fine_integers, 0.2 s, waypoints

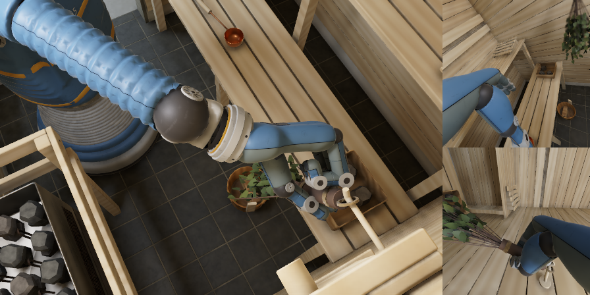R 970 -474 1202, 66 -50 -55, 63 78 5, 0, tips 29 61 196, 32 82 197, 11 72 101, -19 69 90. L 591 107 1087, 0 0 -100, -100 0 0, 154, tips 26 17 196, 37 -167 198, 7 -168 200, -22 -169 194. Camera 840 -692 1903, -11 36 -93, 96 29 0
96958,-47352,120174,7502,20433,-3411,0,2926,6091,19581,3152,8246,19729,1090,7215,10077,-1929,6877,8984,59100,10721,108652,22217,-22206,-37,15360,2645,1730,19638,3710,-16705,19850,706,-16767,19956,-2206,-16855,19366

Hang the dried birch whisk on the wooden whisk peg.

97328,-47683,120079,7410,20199,-3479,0,3152,7908,18974,3402,6799,19190,1081,7222,10164,-1931,6873,8994,59086,10724,108649,22222,-22205,-41,15360,2645,1730,19638,3710,-16705,19850,706,-16767,19956,-2206,-16855,19366
